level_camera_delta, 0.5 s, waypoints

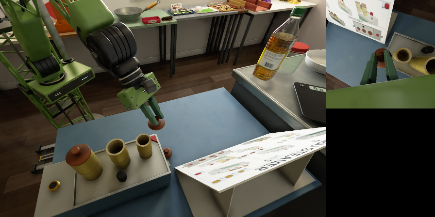R -16 360 286, 45 84 -31, -57 0 -82, 18. Base. Camera 1508, -1 72 69, 100 1 0

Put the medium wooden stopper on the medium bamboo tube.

R404469436499510500482 B500500500
